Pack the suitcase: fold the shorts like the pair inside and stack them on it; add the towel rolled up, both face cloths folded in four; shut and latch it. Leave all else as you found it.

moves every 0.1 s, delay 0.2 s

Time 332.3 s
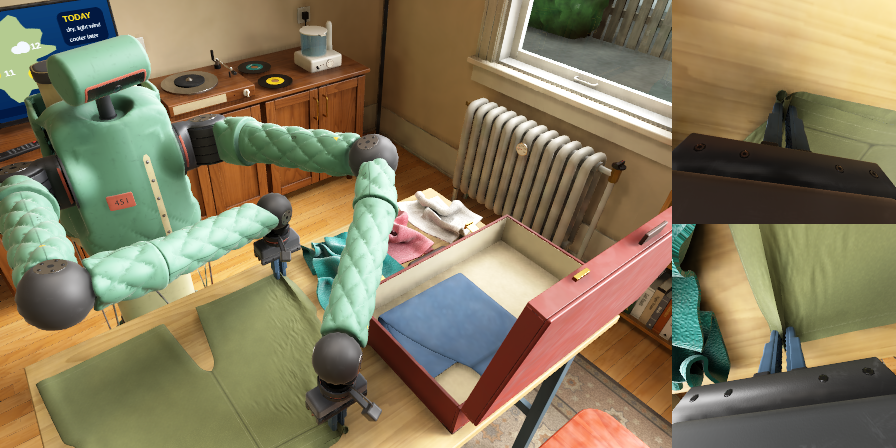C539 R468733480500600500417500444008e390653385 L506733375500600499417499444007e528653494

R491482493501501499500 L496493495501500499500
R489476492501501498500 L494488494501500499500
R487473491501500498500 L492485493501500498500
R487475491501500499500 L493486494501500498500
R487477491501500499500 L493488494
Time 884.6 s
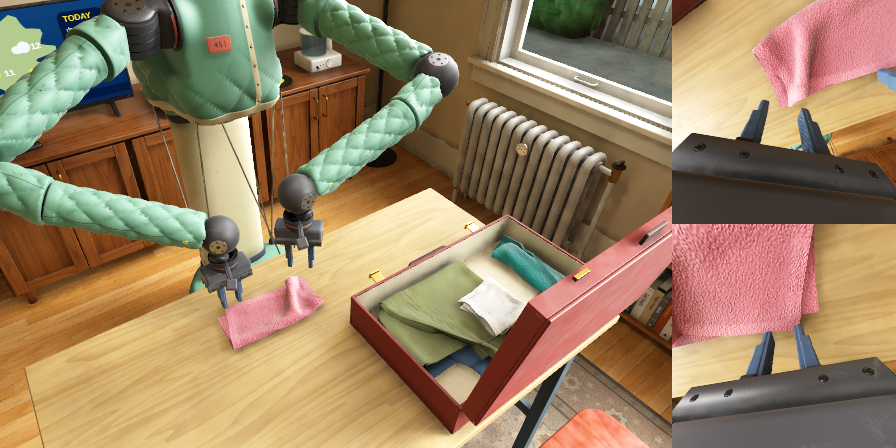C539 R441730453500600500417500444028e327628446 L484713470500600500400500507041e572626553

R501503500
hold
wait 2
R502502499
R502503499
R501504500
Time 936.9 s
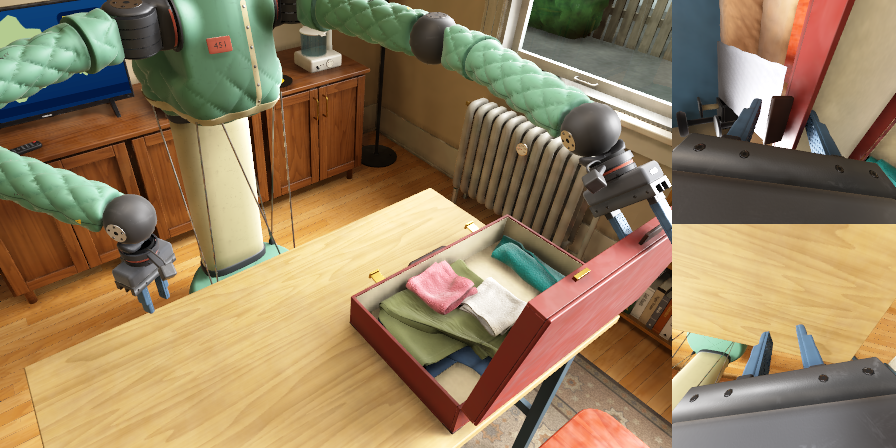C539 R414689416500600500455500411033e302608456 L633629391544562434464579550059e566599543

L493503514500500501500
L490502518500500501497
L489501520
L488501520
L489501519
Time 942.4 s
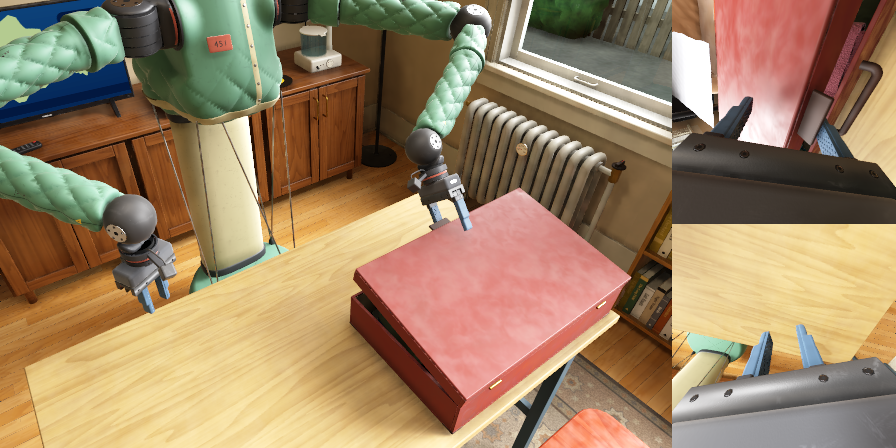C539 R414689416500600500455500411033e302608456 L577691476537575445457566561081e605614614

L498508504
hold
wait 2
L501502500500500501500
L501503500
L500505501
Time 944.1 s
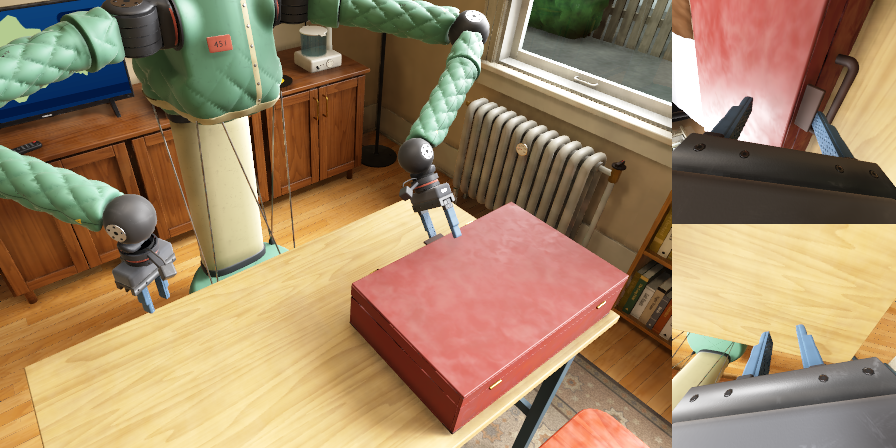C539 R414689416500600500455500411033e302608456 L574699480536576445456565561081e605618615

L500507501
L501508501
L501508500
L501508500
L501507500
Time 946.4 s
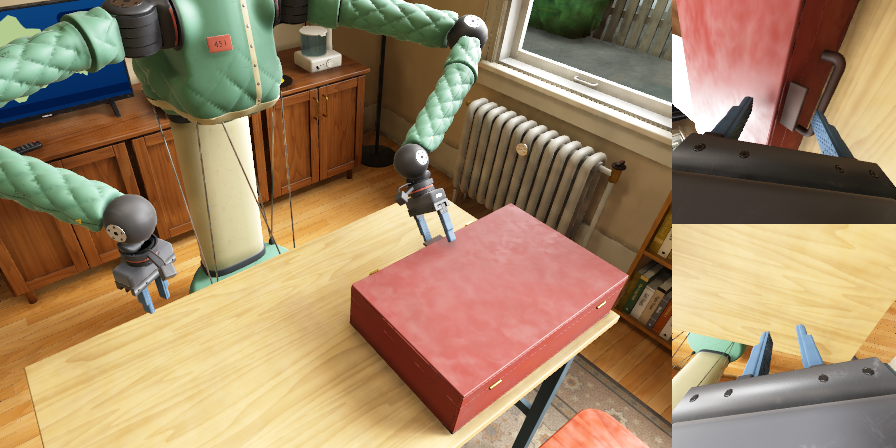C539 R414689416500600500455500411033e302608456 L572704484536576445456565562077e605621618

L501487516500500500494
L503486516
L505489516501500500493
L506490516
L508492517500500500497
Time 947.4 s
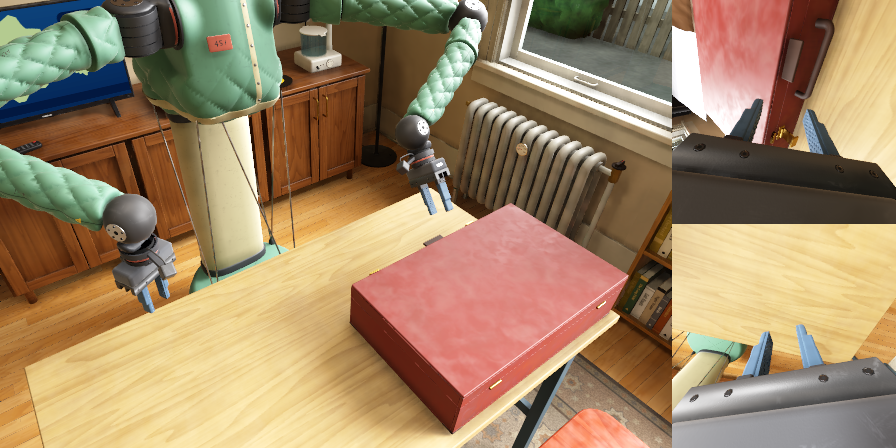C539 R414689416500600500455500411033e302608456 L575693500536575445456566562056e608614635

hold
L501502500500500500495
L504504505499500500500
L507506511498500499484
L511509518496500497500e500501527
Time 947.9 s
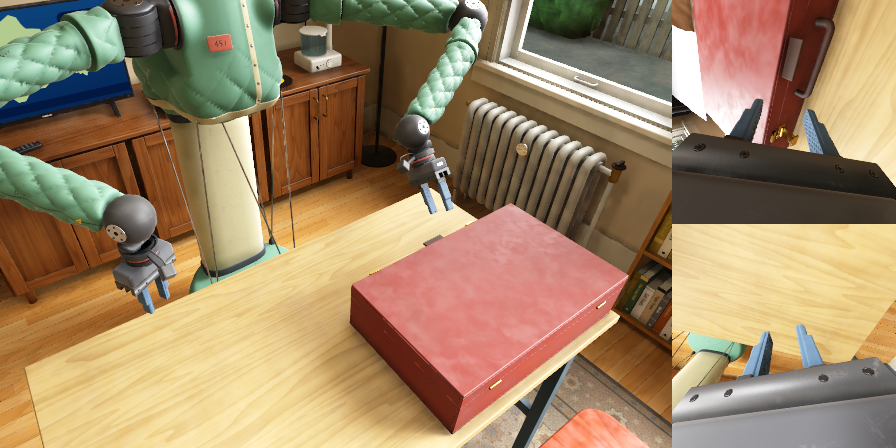C539 R414689416500600500455500411033e302607456 L575693500537575445456566561054e608614636

L514512522495500496490
L515514523494500497500
L516514523494500497490
L517515522494500496500
L517516519494500496491
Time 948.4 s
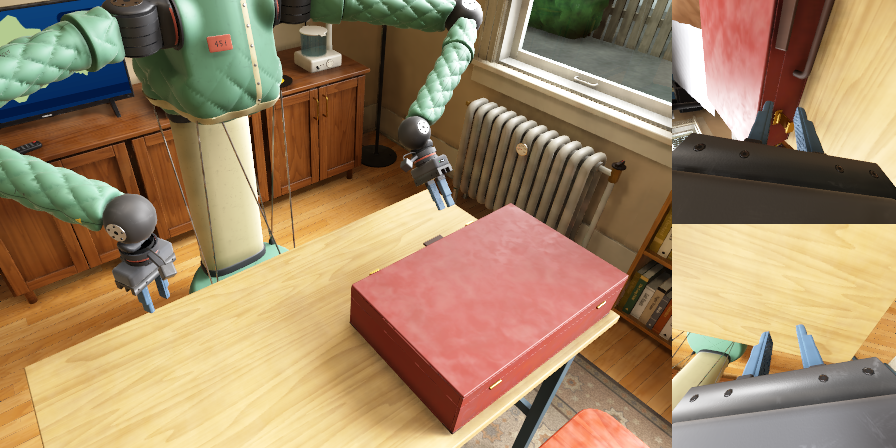C539 R414689416500600500455500411033e302608456 L582698512541567438461574555020e607618651

L518518519494500496500
L518518518493500496497e495504530
L516517515494500496500e495504524
L512512509496500497500
L506508504
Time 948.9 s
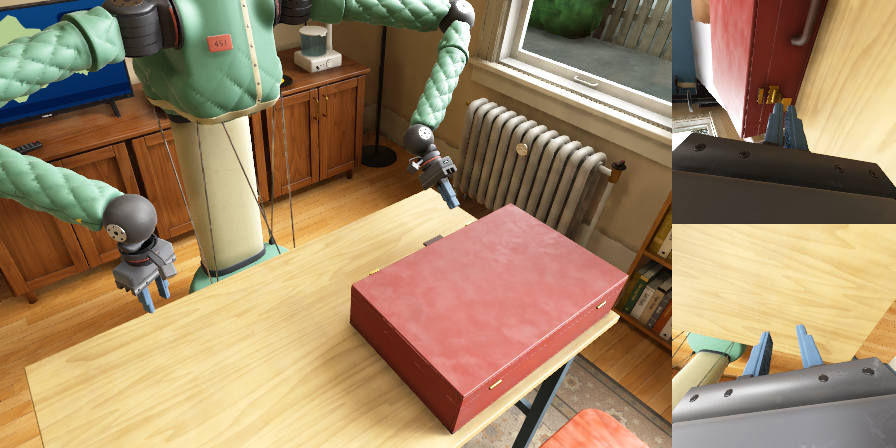C539 R414689416500600500455500411033e302608456 L591706522546556431467583545005e605622664

hold
hold
hold
hold
L502505500
L504510501499500499495
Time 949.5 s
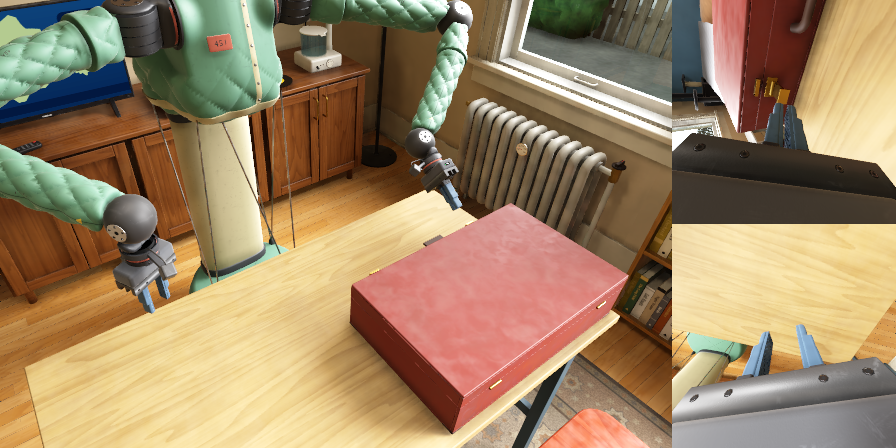C539 R414689416500600500455500411033e302608456 L592708523546555430468584544005e605623665

L506515500498499499500
L506518499498499499500
L505518498498500498500
L505519497498500499500
L505519495
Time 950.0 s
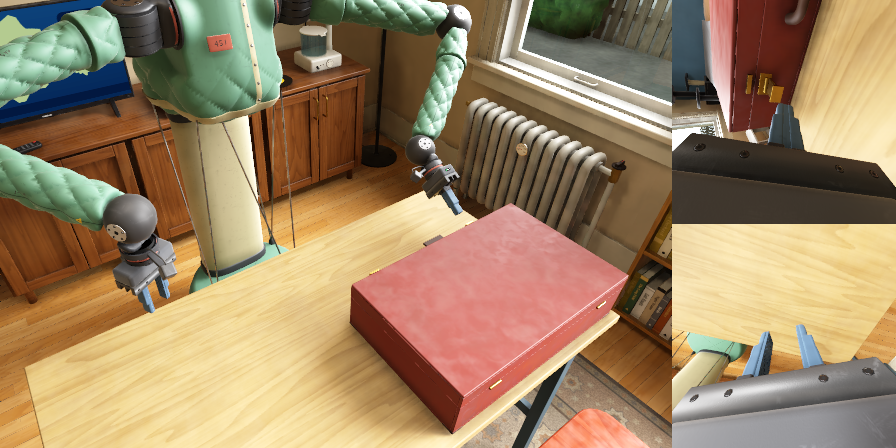C539 R414689416500600500455500411033e302608456 L594715523548551429469586541000e604628664

L505518493499500500500
L505514493
L504510495e500500499
L503507497e501496501
Le500497505
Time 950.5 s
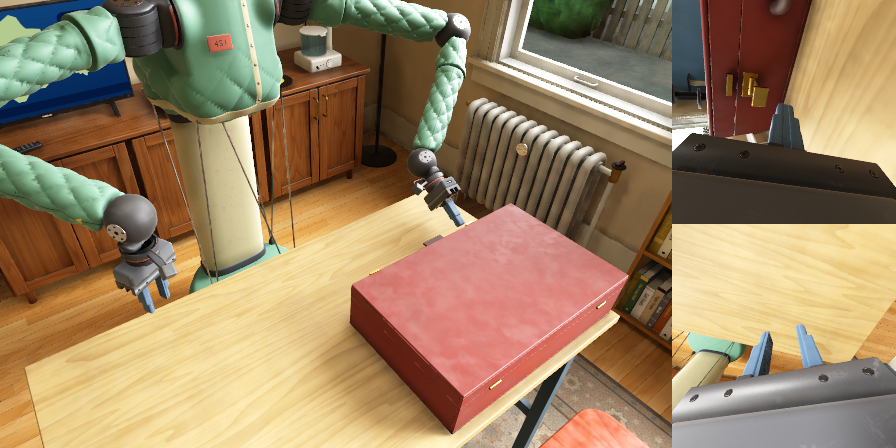C539 R414689416500600500455500411033e302608456 L597722520548550428470587540000e604632660

hold
hold
L503503496
L506504492
L508505489
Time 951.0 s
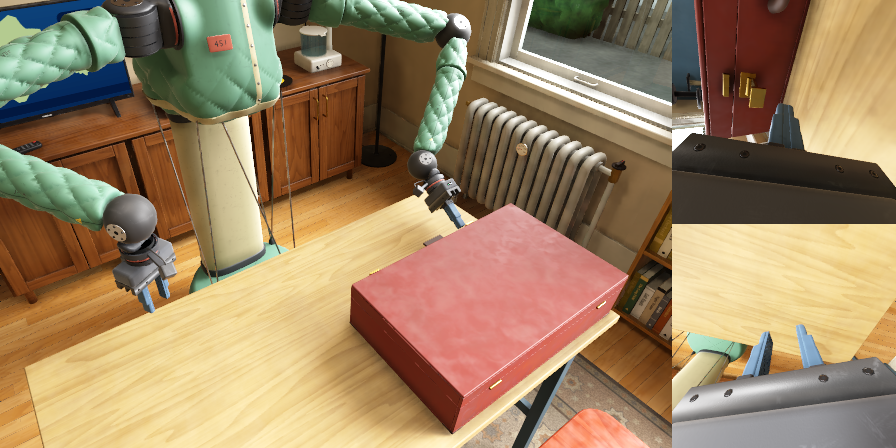C539 R414689416500600500455500411033e302608456 L597722519548550428470587540000e604632659

L508505488501501500500
L507504489
L506502492
L503500496
L502498498
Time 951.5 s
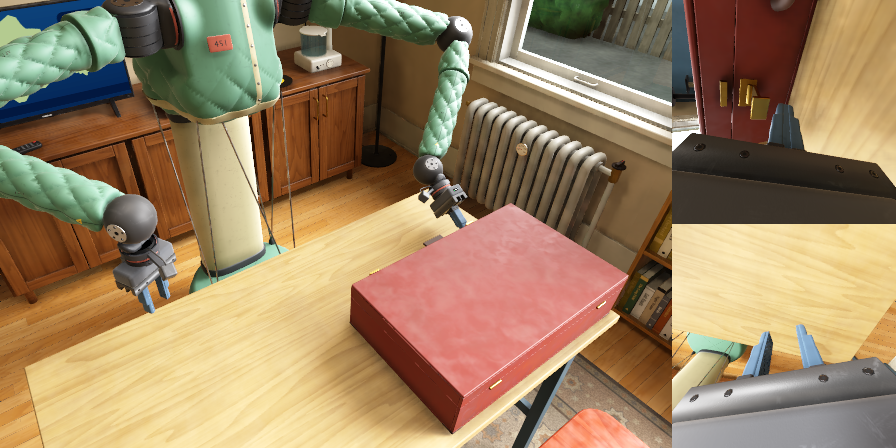C539 R414689416500600500455500411033e302608456 L600724514548551428470586541000e604633655

L501494499500500499500
L500490500
L501489500500500500500
L502489499e502487508
L503490497e502488506
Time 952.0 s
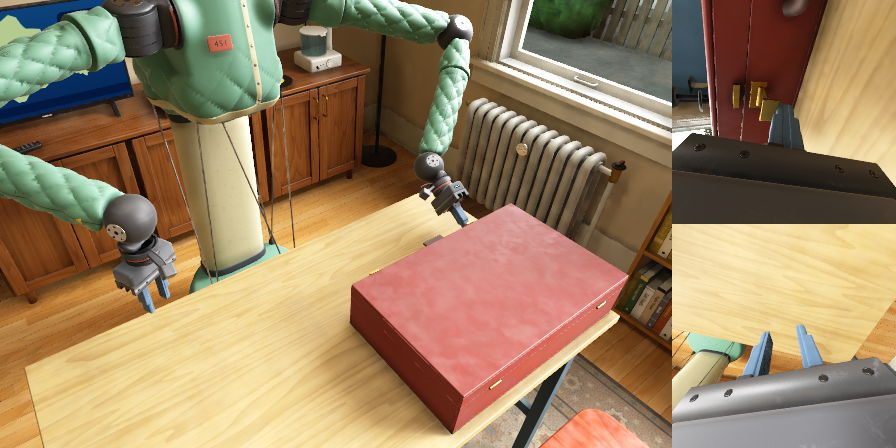C539 R414689416500600500455500411033e302608456 L600719514548550428471587541000e604631656

L503491496
L502495496
L502496496
hold
hold
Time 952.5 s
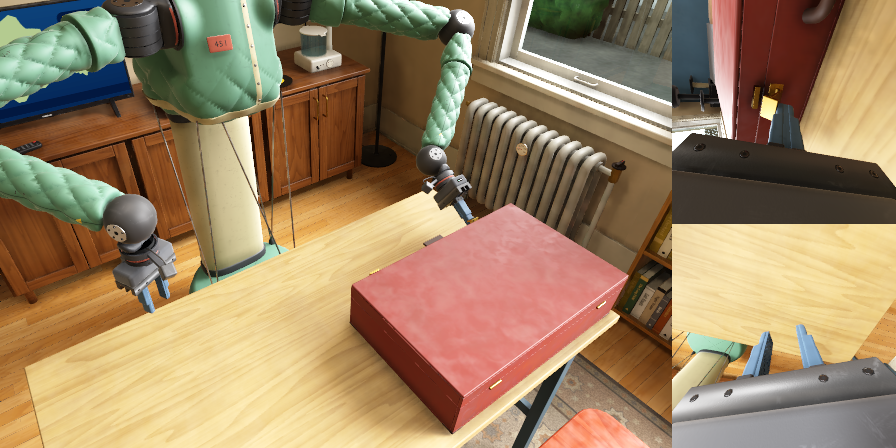C539 R414689416500600500455500411033e302608456 L601714512548550428471587541000e605628656

hold
L502502499
L502501499
L502499498
L503498497
L503499497
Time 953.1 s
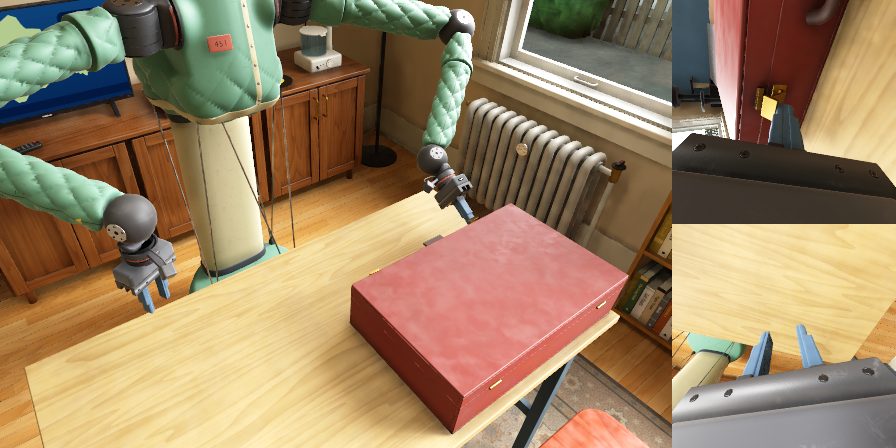C539 R414689416500600500455500411033e302608456 L602713512548550428471587541000e605627656

L503499496500500501500
L503499496
L503500496
L504501496
L504500496
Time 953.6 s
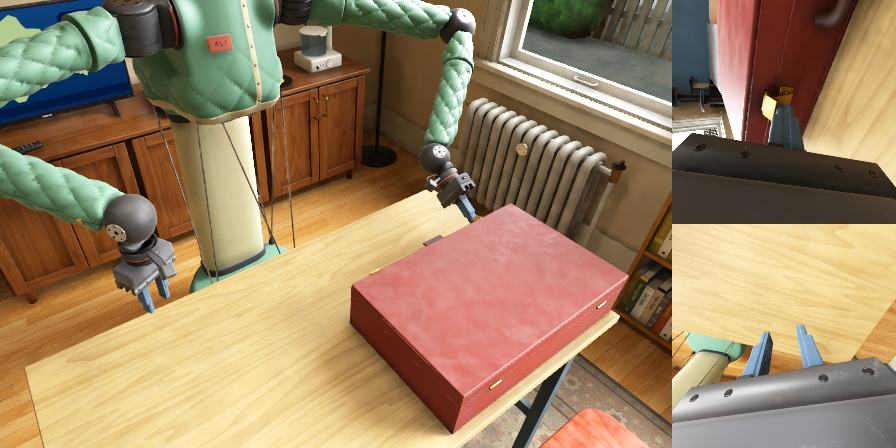C539 R414689416500600500455500411033e302608456 L603711510548550428470586541000e605627655

L504501496
L504501495
L504502495
L504501495
L505501494
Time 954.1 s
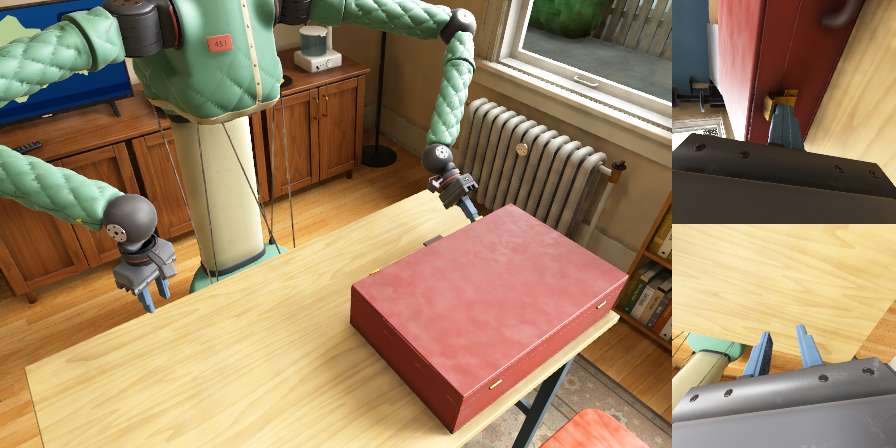C539 R414689416500600500455500411033e302608456 L604711509548551428470586541000e606627654

L501502499500500500500
hold
hold
hold
hold
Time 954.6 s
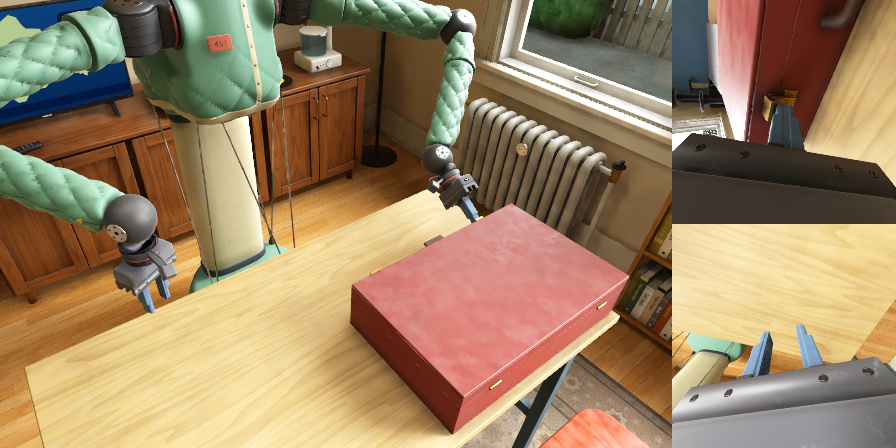C539 R414689416500600500455500411033e302608456 L604711508548551428470586541000e606627654

hold
L497502504499500500500
L493503509
L489503514499500499500
L484503514
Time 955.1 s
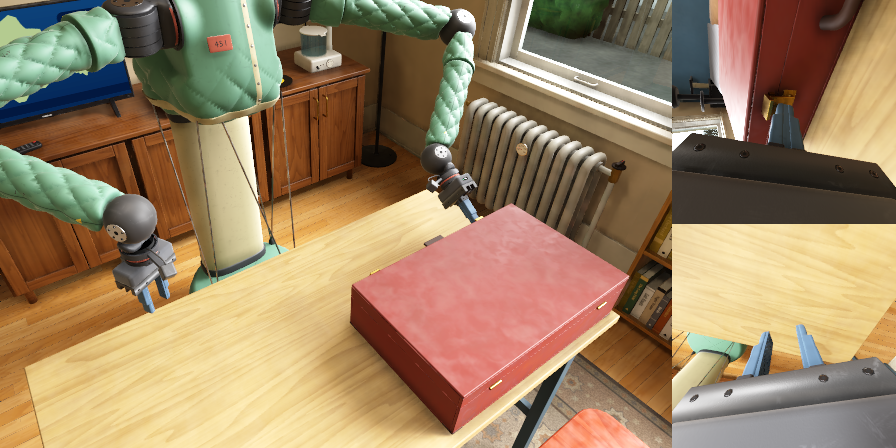C539 R414689416500600500455500411033e302608456 L602711510548550428470587540000e605627656

L479503510
L476502505
L479501500e500499501
L484501497
L491501497
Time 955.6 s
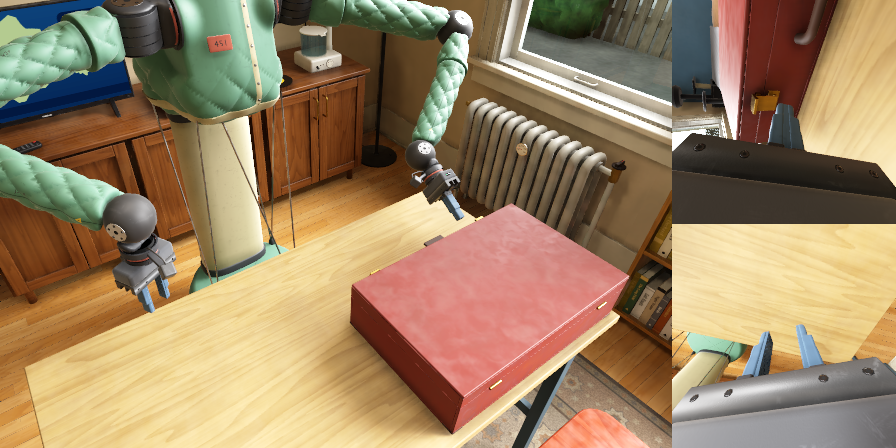C539 R414689416500600500455500411033e302608456 L591711515548549427471587539000e605629658

hold
hold
hold
L494503496
L485503492
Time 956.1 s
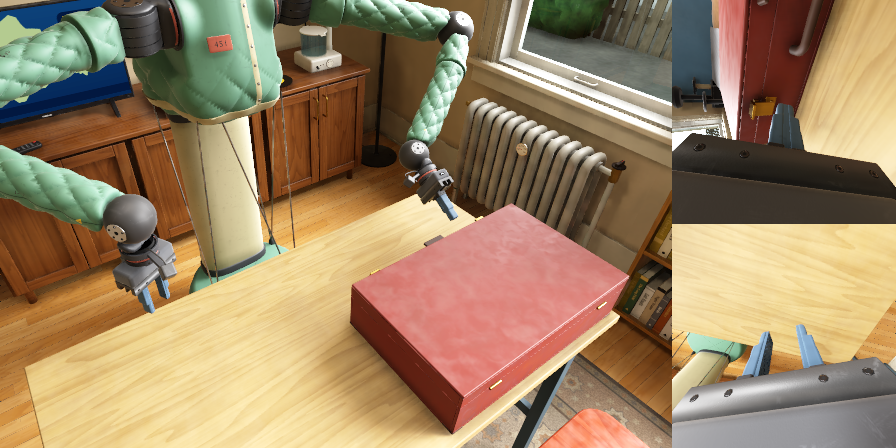C539 R414689416500600500455500411033e302608456 L589711515548549427471587539000e605629657

L476502488
L470502486e500506482
L466502483501500501500
L468502482
L468502482
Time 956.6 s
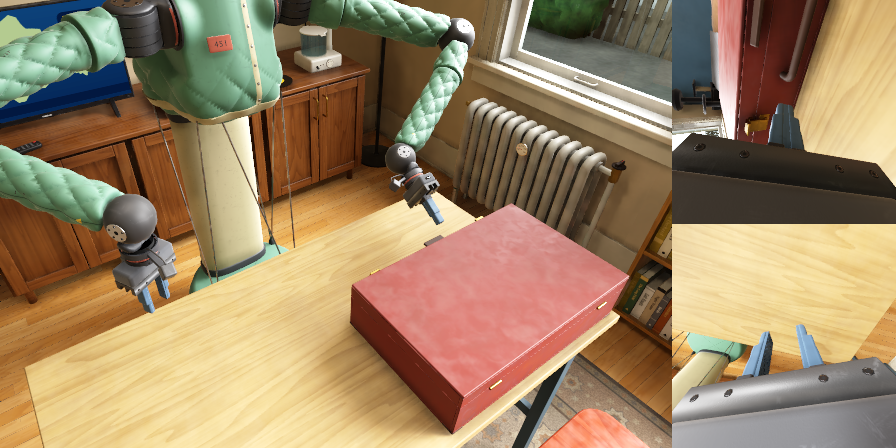C539 R414689416500600500455500411033e302608456 L575711508548550428470587540000e605633646

L470502482e497509473
L469503480e496509469
L470503479e494511469
L470503478e493512469
L470504478e492512469
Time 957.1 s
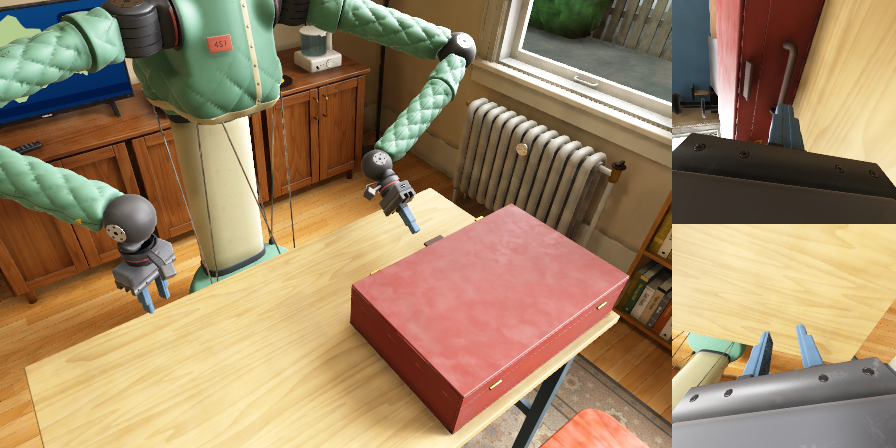C539 R414689416500600500455500411033e302608456 L557711498548550428470586540000e602640629

L469505478e491512467
L470505478e490512468
L472505478e489512469
L472505478e488512470
L471508477e486513468
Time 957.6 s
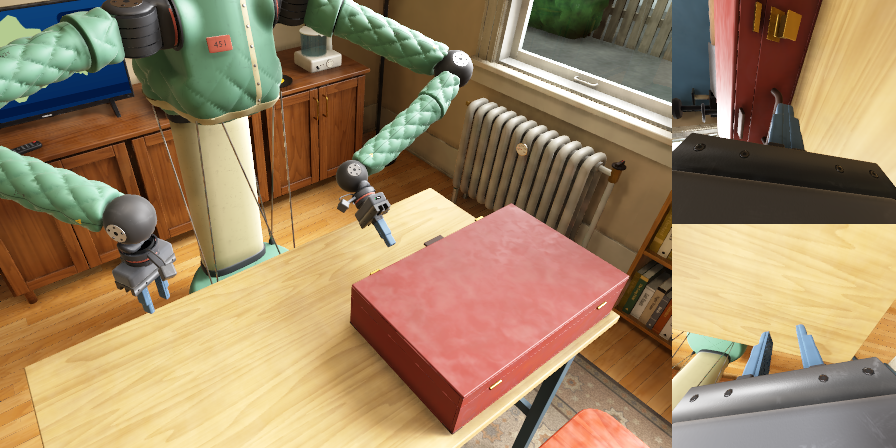C539 R414689416500600500455500411033e302608456 L540713486548550428470586540000e596647611

L473511477e484514468
L477515477e484514471
L483519477e484513474
L492519480
L501516486
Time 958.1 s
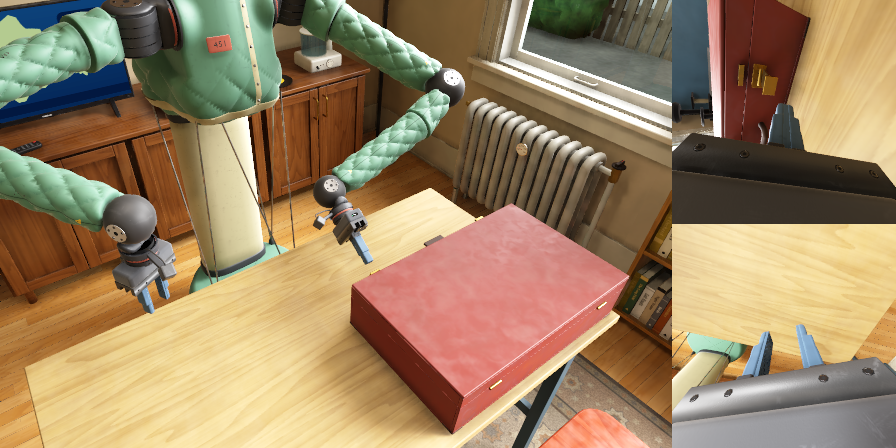C539 R414689416500600500455500411033e302608456 L526719473548550428470586540000e588655594

L503510493
hold
hold
hold
L504503497
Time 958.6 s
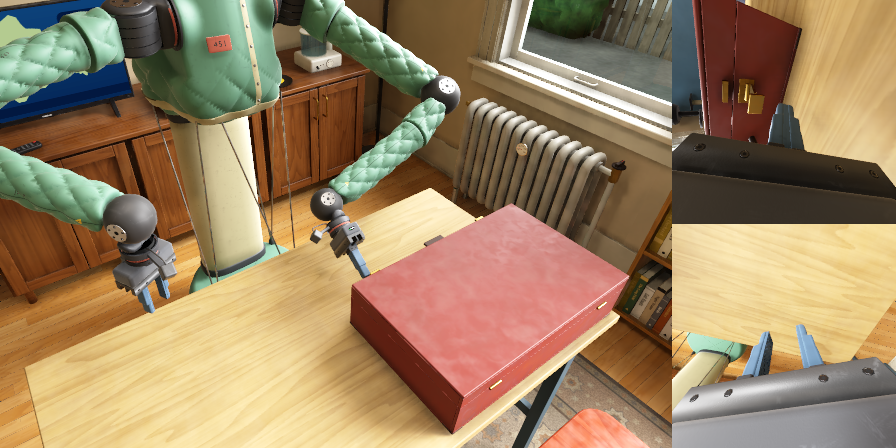C539 R414689416500600500455500411033e302608456 L525723470548550428470586540000e585657591

L508504494
L510505491
L512505490
L510504492
L508502495
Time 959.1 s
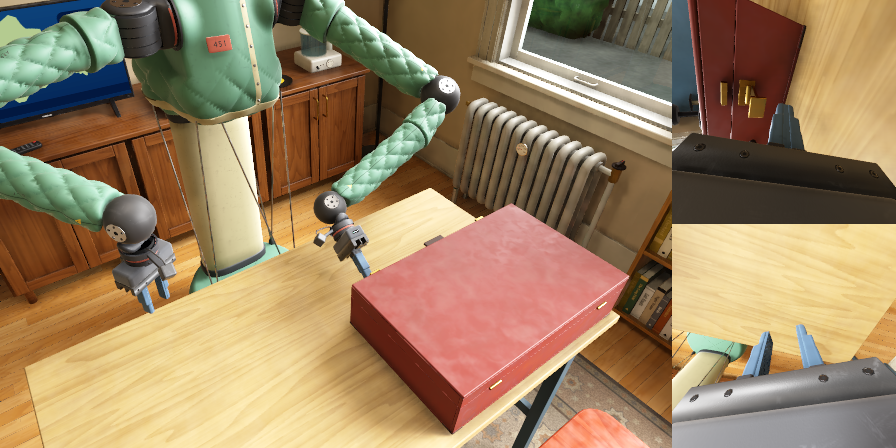C539 R414689416500600500455500411033e302608456 L529724466548550428470586540000e585657591

L505500497
L502497499
L501493500e503492498
L501490500
L501489499
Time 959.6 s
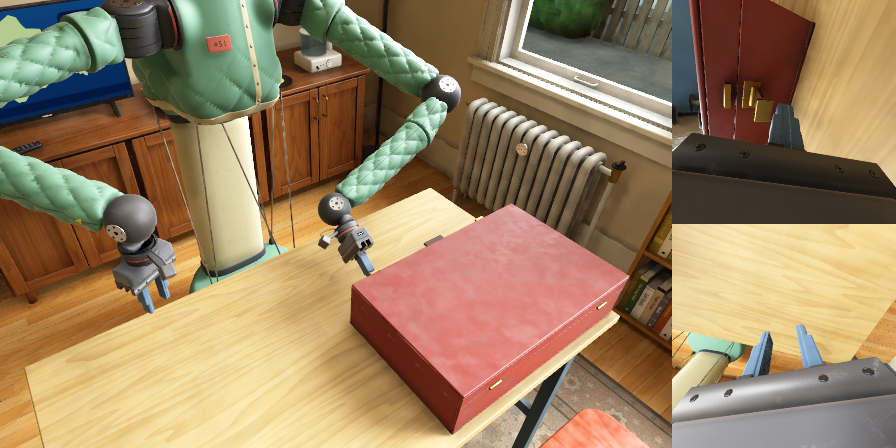C539 R414689416500600500455500411033e302608456 L531722465548550428470586540000e586655591

L502489499
L503490497
L503491496
L503493496
L503496497
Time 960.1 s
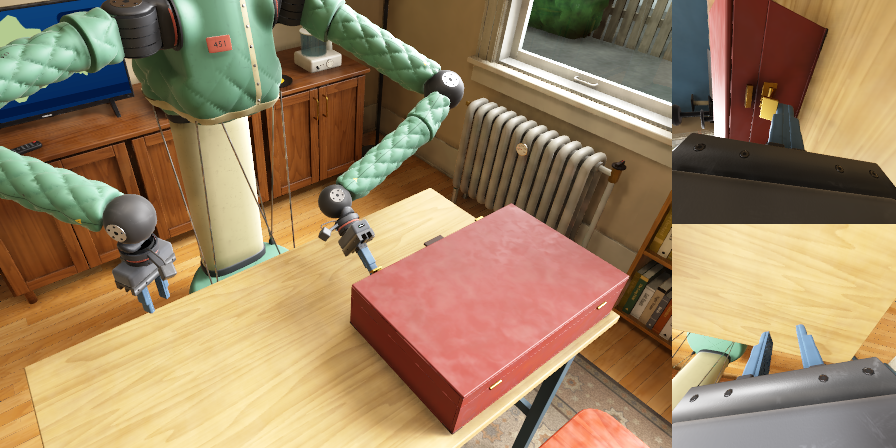C539 R414689416500600500455500411033e302608456 L531715464548550428470586540000e588652591

L502499498
hold
hold
hold
L502501499
L502500499
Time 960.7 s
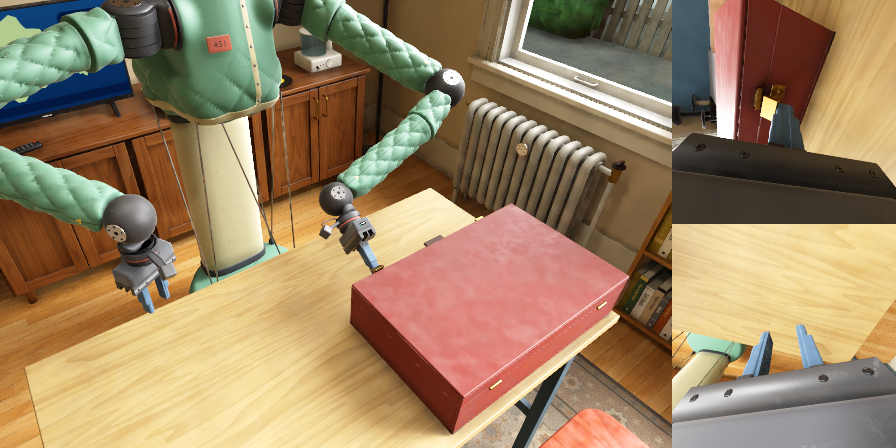C539 R414689416500600500455500411033e302608456 L532714463548550428470586540000e588651590

L503499498
L503499497
L503498497
L503499497500499499500
L503499497e501494496
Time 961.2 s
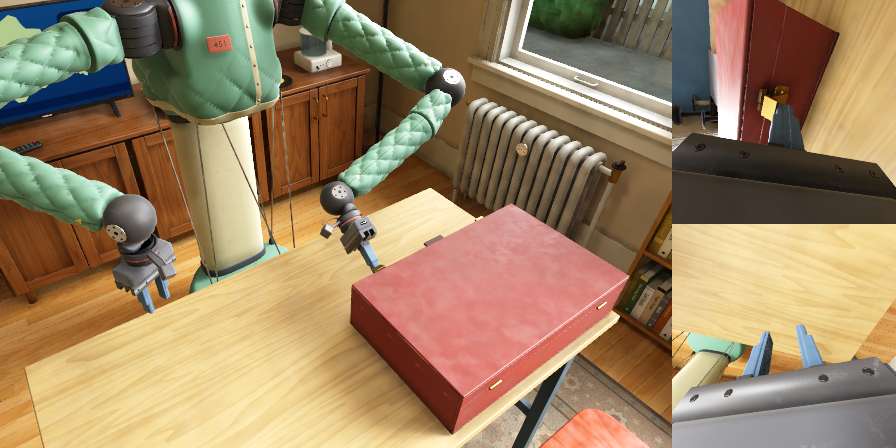C539 R414689416500600500455500411033e302608456 L532712462548550428470586540000e588651590

L503500497500500500500
L503500496
L503500497
L504500497
L504501496
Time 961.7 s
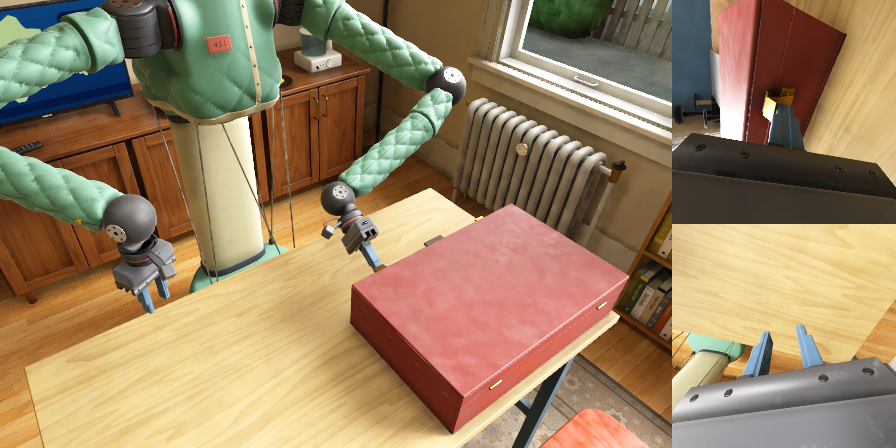C539 R414689416500600500455500411033e302608456 L533711461548550428470587540000e588649589

L504502496
L503502496
L504502496
L505502495
L506502494
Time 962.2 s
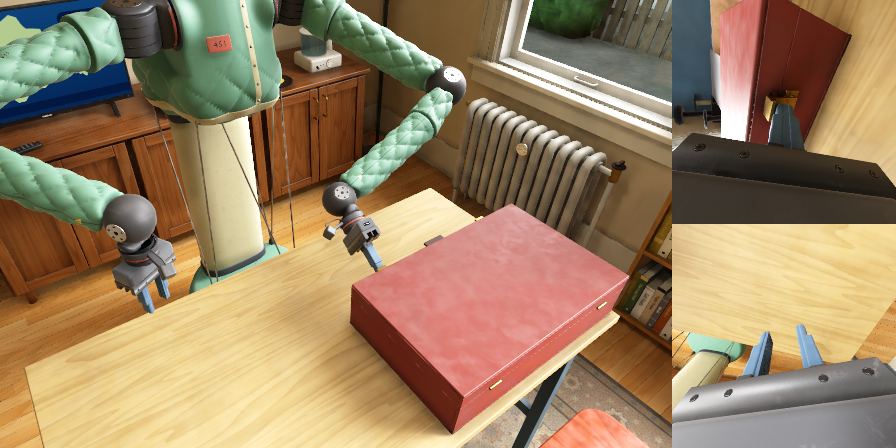C539 R414689416500600500455500411033e302608456 L534711460548550428470587540000e588649588

L502502500
hold
hold
L501502500
hold
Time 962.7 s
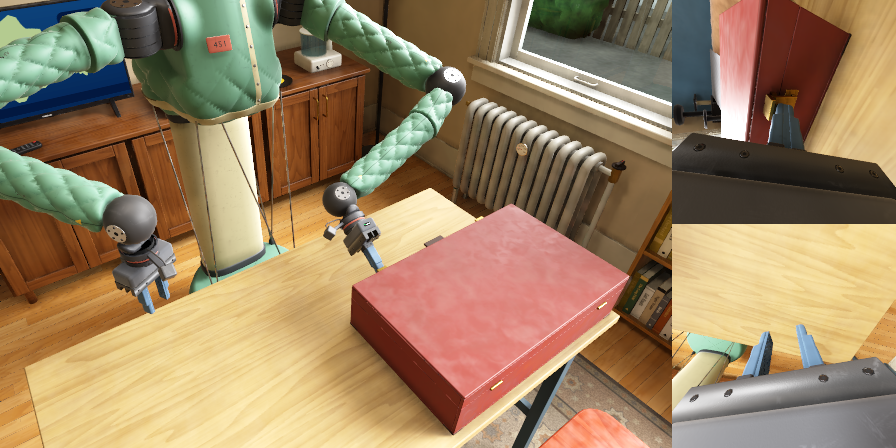C539 R414689416500600500455500411033e302608456 L534711459548550428470587540000e588649588

hold
L498502505
L494503512500500500510
L490502519501501501508
L488500524501501502520e505499511
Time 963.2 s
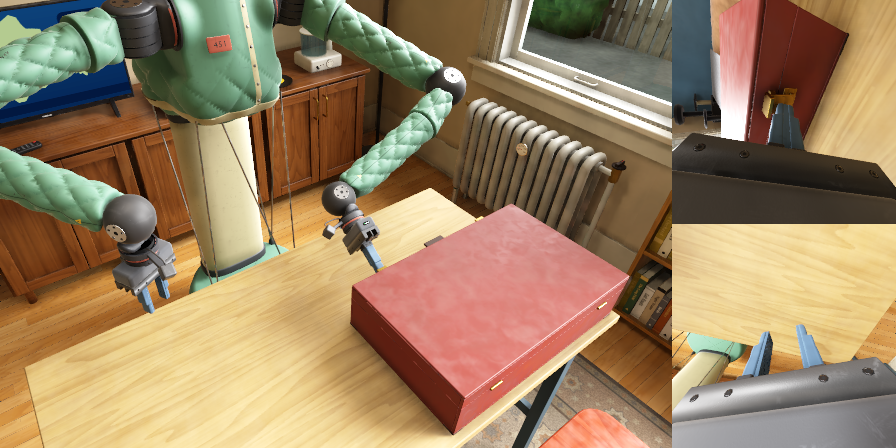C539 R414689416500600500455500411033e302608456 L533711462549550428470587540000e588650590

L490496527502500502500e508495513
L495491528503500502527e509492515
L498488527504500502500e511489517
L500486526504500503510e511488518
L501486525504500503500e510488517
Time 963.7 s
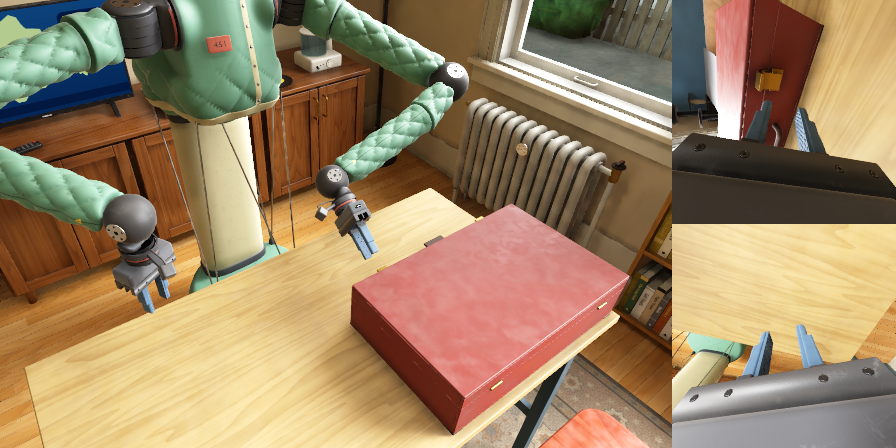C539 R414689416500600500455500411033e302608456 L528706477546555430468584544033e592647598

L502485524504500503511e510486516
L503483522504500503500
L504481522504500503511
L505480521504500503500
L506479519504499502505
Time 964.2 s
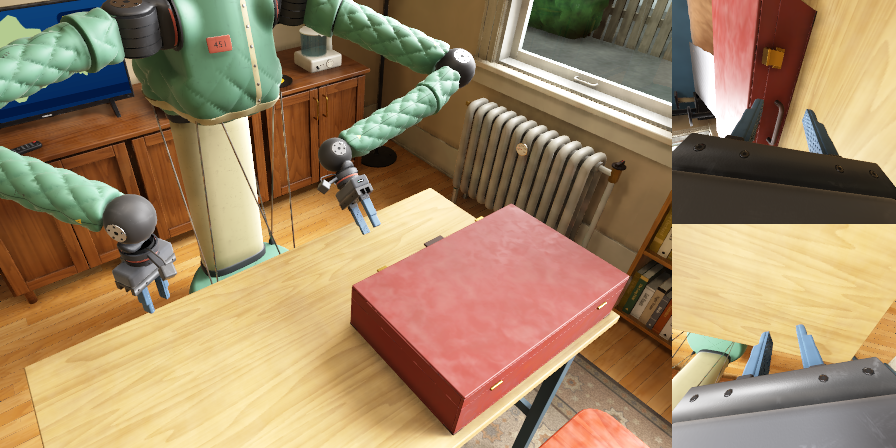C539 R414689416500600500455500411033e302608456 L529697490543562434463578550065e598640607

L507483515504499502500
L505489510503500502500
L504494505
hold
hold
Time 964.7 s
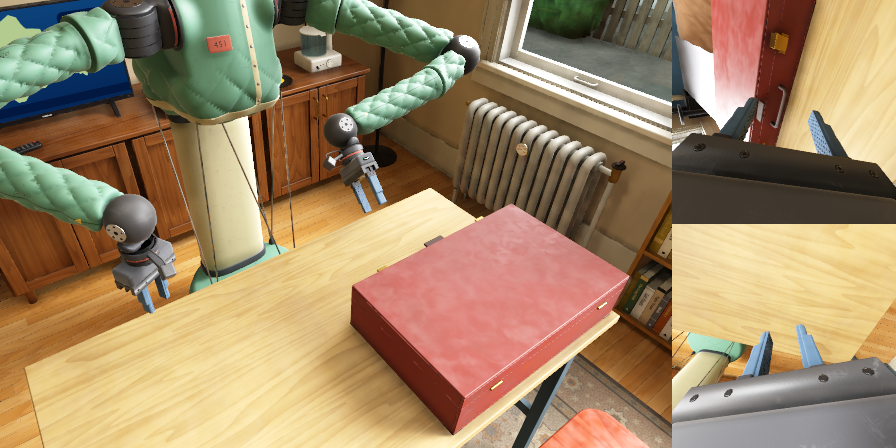C539 R414689416500600500455500411033e302608456 L531688498541567438461574554070e601634614

hold
hold
L502502500
hold
hold
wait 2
